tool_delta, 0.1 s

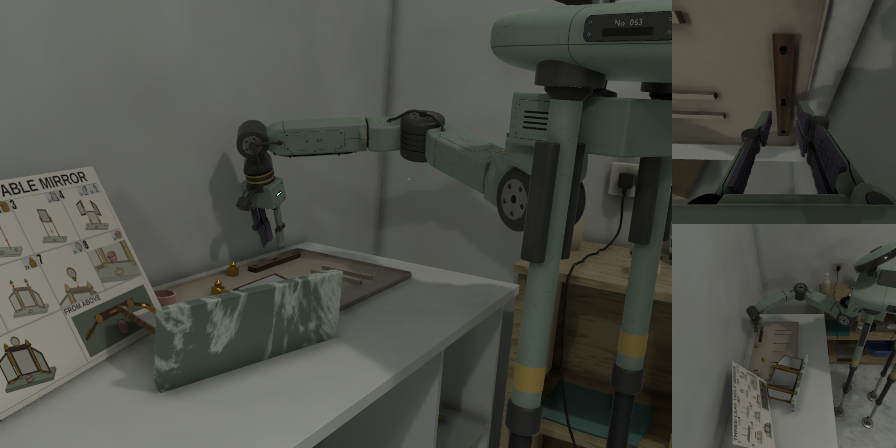R -128 358 1514, 18 94 30, -86 0 51, 32. Base. Camera 428, 1 21 98, 100 -5 0

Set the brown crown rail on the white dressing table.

R501499518 B500500500
